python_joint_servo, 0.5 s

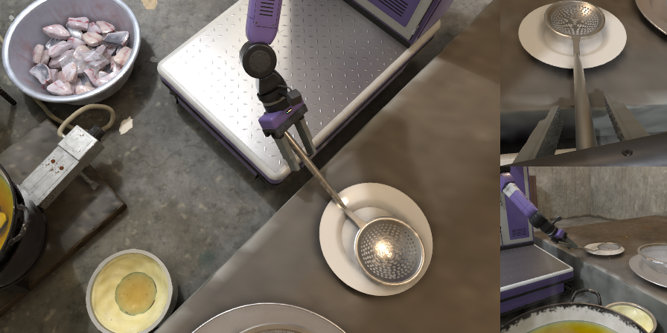R joints -15 -37 -15 82 63 -33 -127, 317 278 81, 12 72 -68, 97 7 24, 57. Torso joints 247. Camera 643 440 962, -23 -25 -94, -72 70 -1
arm.servo_j([-0.255, -0.653, -0.256, 1.430, 1.098, -0.572, -2.215])
arm.gripper.move(0.057)
torso.move(0.247)

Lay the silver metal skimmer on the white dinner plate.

arm.servo_j([-0.256, -0.657, -0.254, 1.439, 1.092, -0.574, -2.208])
arm.gripper.move(0.080)
